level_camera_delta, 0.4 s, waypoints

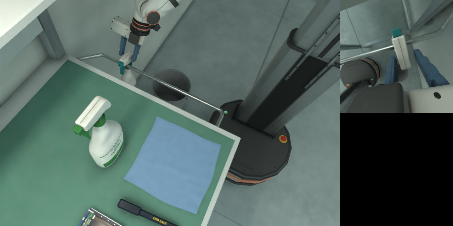R -74 735 606, -23 93 -28, -89 -8 45, 42. Camera 1523, 8 89 46, 100 -9 0

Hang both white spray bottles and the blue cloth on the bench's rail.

R499467491518500490500
